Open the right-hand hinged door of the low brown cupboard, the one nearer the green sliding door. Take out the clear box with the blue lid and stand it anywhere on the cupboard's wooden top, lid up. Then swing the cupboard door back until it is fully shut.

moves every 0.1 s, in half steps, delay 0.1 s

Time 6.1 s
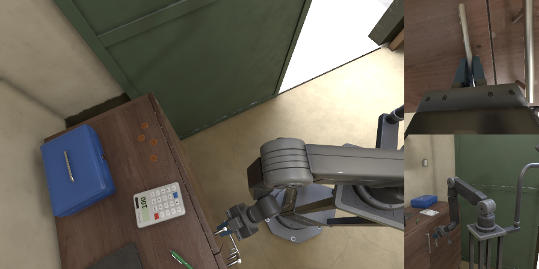C566 R491701252426557465542500409012

R521500513500496500500
R535500520500492500500
R556500533500488500500
R572500546500484500500
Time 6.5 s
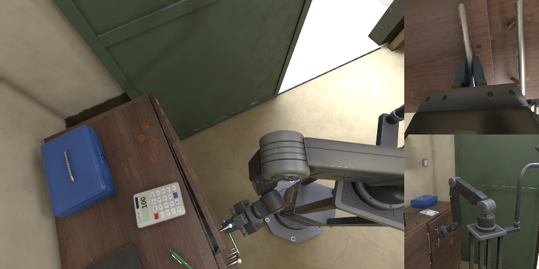C566 R497701255427557462546500411012

R581500556501480498500
R583500561501480498500
R583500567501480498500
R582500571501480498500
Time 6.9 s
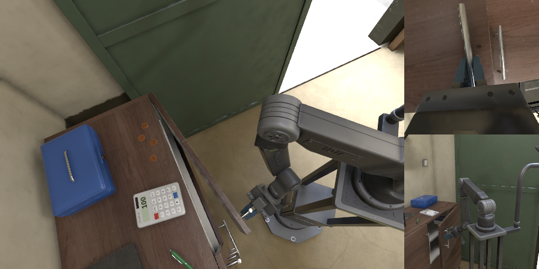C566 R514701266434557451559500419012

R578500574501478498500
R575500577501478498500
R572500580501480498500
R568500583501480498500
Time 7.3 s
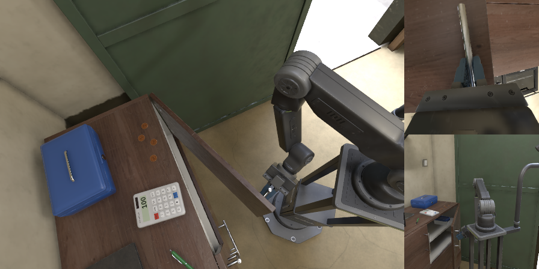C566 R531701282443557441572500431012

R565500586501480498500
R562500587501480498500
R559500590501480498500
R556500593503480499500
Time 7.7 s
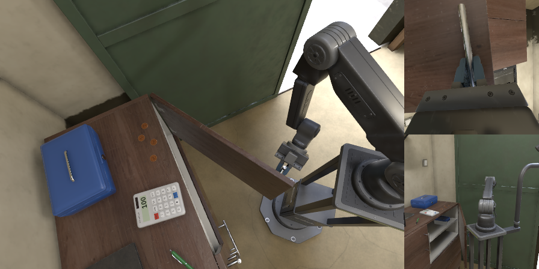C566 R545701300453557432582500443012

R550500595503480499500
R546500596503478499500
R543500599503478499500
R540500600503478499500
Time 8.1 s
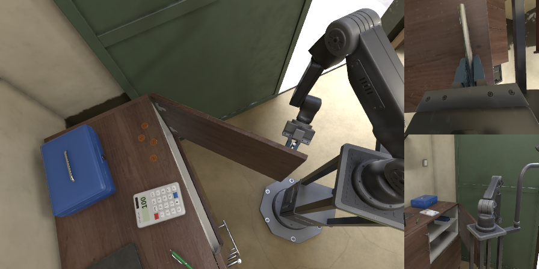C566 R556701320465557426590500457012

R535500602503480499500
R530500602503480499500
R526500603503478499500
R523500606503478499500
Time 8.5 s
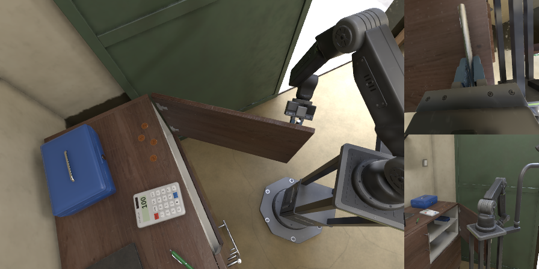C566 R563701341477557421596500472012

R518500606503478499500
R514500607503478499500
R509500602503480499500
R505500597503480499500
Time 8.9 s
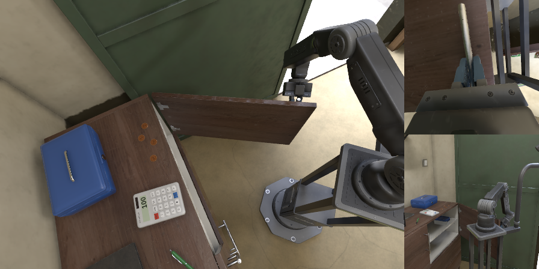C566 R567701366492556418600500490012

R503500581503484499500
R500500565504488500500
R499500545504492500500
R499500530504494500500
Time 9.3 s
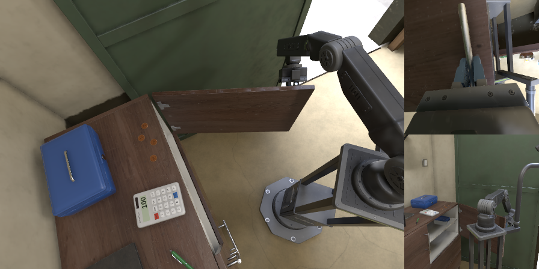C566 R567701379499556417600500499012

R500500515
hold
hold
R501500503502500501520
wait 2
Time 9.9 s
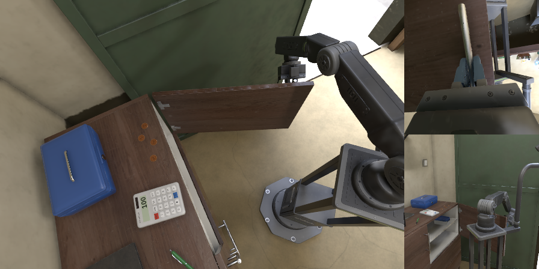C566 R567701382501557418600500501012

hold
hold
hold
R499496502
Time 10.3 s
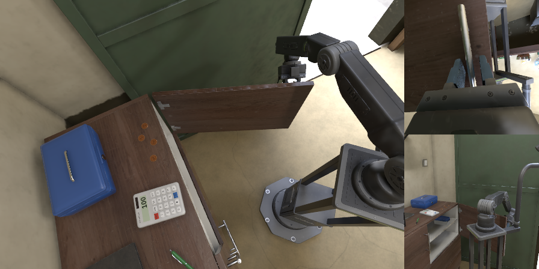C566 R567701382501557418600500501032

R499478513
R499456525
R500428528
R498408521502496501500
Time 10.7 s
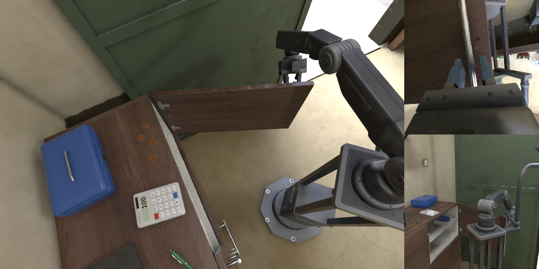C566 R567692386501557418600500501032

R495404513514484508500
R487412506528470517500
R475424497535460525500
R464434488536458527512
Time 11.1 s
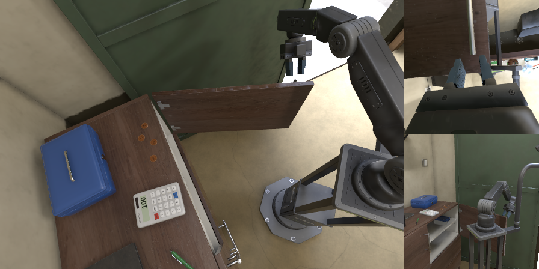C566 R564674387508571430597510521032

R451446476538458528500
R439456469538458528500
R430468459536458527500
R424476453536458529500
